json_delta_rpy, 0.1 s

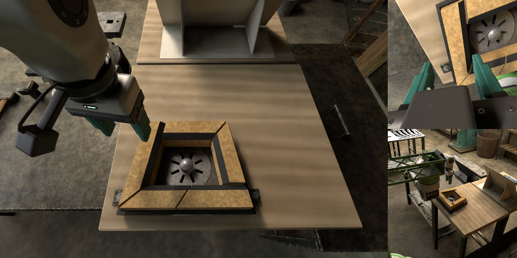R 647 341 1030, 0 -2 -100, -6 -100 2, 61. Base. Head 6 62. Camera 506 202 1325, 47 5 -88, 11 -99 0

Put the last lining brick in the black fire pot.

{"arm": {"position": {"x": 5.0, "y": 5.6, "z": 9.6}, "grip": 0.98}}
